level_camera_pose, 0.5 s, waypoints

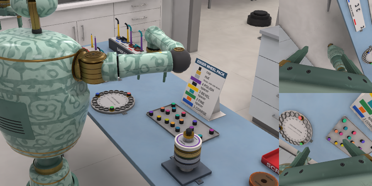R 54 726 1498, -6 100 1, 99 6 -11, 110. L -679 574 1783, 0 100 0, 98 0 -20, 110. Base. Camera 911, 0 47 88, 100 0 0
R514682625494600501599506489110 L330644696500600500598500480110 B500500500

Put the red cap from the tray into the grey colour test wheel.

R528698623499600499600501507110
